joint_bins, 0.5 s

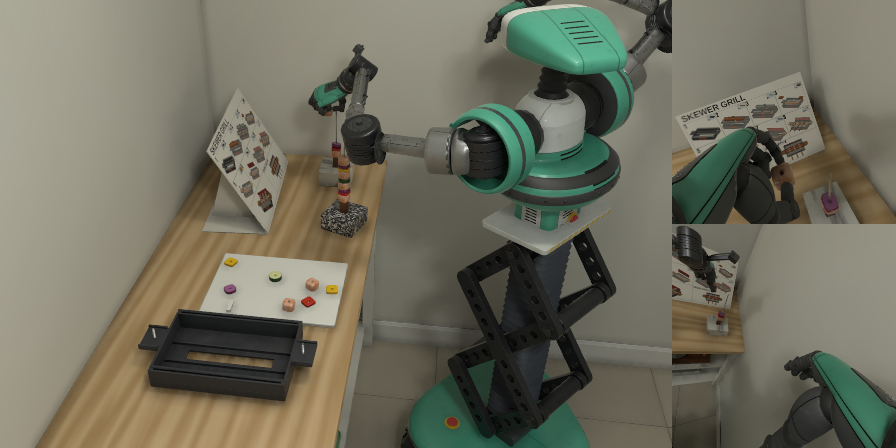R joints 22 117 26 130 114 -78 48, 331 -239 476, 0 0 -100, 100 0 0, 96, tips 15 -12 123, 21 106 124, 4 106 125, -13 107 122, -28 104 102. L joints 83 26 -74 76 40 -81 99, 673 115 263, 27 -27 -93, -72 -69 -1, 13, tips 17 -27 107, 19 -66 108, 6 -45 63, -10 -43 56, -22 -42 51. Torso joints 324. Base. Camera -817 1378 1182, 63 -54 -56, -66 -75 -1

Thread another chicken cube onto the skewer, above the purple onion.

128 128 128 128 128 128 128 255 128 128 128 128 128 128 128 128 128 128 128 128 128 128 128 137 105 128 101 134 134 113 0 128 128 128 128 128 128 128 128 128 128 128 128 128 128 128 128 128 128 128
